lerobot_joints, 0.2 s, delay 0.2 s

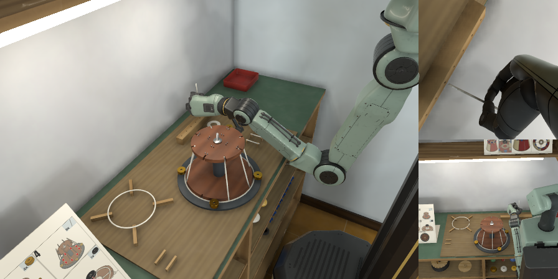R joints -8 7 118 -21 -46 -67, 708 -17 128, 70 -69 -18, 70 71 -1, 0, tips 22 46 128, 26 62 131, 8 54 76, -14 51 67. Torso joints 559. Base. Camera 105 840 779, 42 -65 -63, -86 -51 -5
{"j1.pos": -7.8, "j2.pos": 6.9, "j3.pos": 118.2, "j4.pos": -20.9, "j5.pos": -46.0, "j6.pos": -66.9, "grip.pos": 0, "thumb_x.pos": 22.3, "thumb_y.pos": 45.9, "thumb_z.pos": 128.4, "index_x.pos": 25.5, "index_y.pos": 62.0, "index_z.pos": 130.8, "middle_x.pos": 8.5, "middle_y.pos": 53.7, "middle_z.pos": 76.0, "ring_x.pos": -13.6, "ring_y.pos": 51.5, "ring_z.pos": 67.3, "t1.pos": 558.7, "forward.pos": 0.0, "left.pos": 0.0, "turn_left.pos": 0.0}

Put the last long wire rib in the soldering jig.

{"j1.pos": -14.6, "j2.pos": 15.1, "j3.pos": 127.0, "j4.pos": -18.4, "j5.pos": -71.6, "j6.pos": -75.4, "grip.pos": 0, "thumb_x.pos": 23.3, "thumb_y.pos": 51.0, "thumb_z.pos": 126.3, "index_x.pos": 26.5, "index_y.pos": 56.5, "index_z.pos": 127.8, "middle_x.pos": 8.5, "middle_y.pos": 53.7, "middle_z.pos": 75.8, "ring_x.pos": -13.6, "ring_y.pos": 51.5, "ring_z.pos": 67.2, "t1.pos": 558.6, "forward.pos": 0.0, "left.pos": 0.0, "turn_left.pos": 0.0}
